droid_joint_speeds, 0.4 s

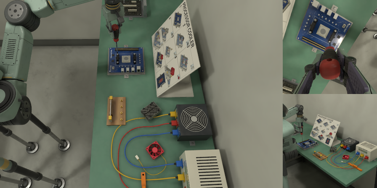R joints -90 112 83 78 -110 -101 -108, 599 424 1000, -1 1 -100, -89 -46 0, 31. Torso joints 610. Camera 668 -338 1745, 5 48 -87, 100 -4 3

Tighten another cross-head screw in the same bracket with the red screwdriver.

[0.00, -0.01, 0.00, 0.01, 0.00, 0.00, -0.01, 0.81, 0.000]
